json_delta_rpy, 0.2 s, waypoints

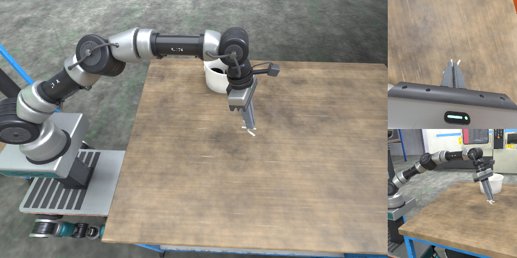R 767 43 1146, 35 -14 -92, -38 -92 0, 5. Camera 588 -346 1657, -2 57 -82, 100 4 0

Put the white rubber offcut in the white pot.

{"arm": {"position": {"x": -12.1, "y": 47.1, "z": 36.6}, "rotation": {"roll": -0.2, "pitch": -0.7, "yaw": 4.0}}}
